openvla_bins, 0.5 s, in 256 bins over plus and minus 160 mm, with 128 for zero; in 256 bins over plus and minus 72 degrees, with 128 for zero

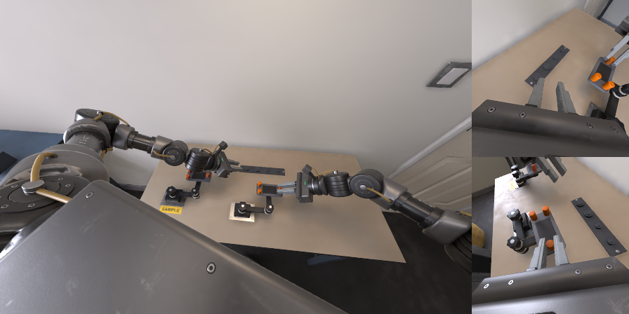R 190 134 662, -76 20 61, 28 -75 59, 15. L 9 43 720, 73 15 67, 37 73 -58, 25. Head 25 52. Camera 701, 0 -62 -78

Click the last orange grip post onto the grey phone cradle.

127 126 126 128 128 128 17 129 134 123 124 122 127 122 128 128
